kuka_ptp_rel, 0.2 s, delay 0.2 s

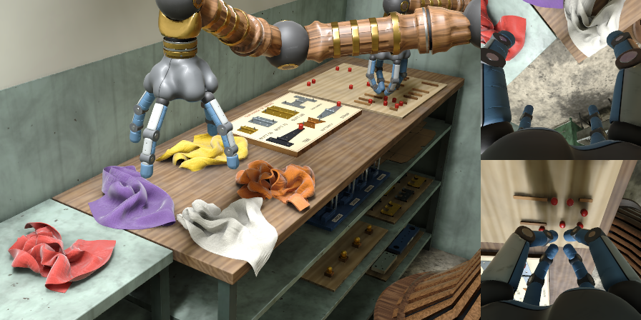R joints 78 74 -99 138 73 -95 -72, 452 -309 73, 0 0 -100, -68 73 0, 22, tips 0 -21 178, 21 0 179, 0 20 179, -21 0 179. L joints 19 78 61 80 -71 -115 -1, 519 799 260, 0 0 -100, 0 -100 0, 195, tips 0 110 179, 110 0 179, 0 -110 179, -110 0 179. Torso joints 276. Base. Camera -95 1694 746, 43 -79 -43, -87 -49 2

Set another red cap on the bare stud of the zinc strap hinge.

R: PTP_REL {A1 0.23, A2 -0.03, A3 -0.21, A4 -0.03, A5 -0.18, A6 0.14, A7 -0.21}
R: GRIP(22.0)
L: PTP_REL {A1 -0.02, A2 0.00, A3 -0.01, A4 0.10, A5 -0.01, A6 -0.03, A7 -0.07}
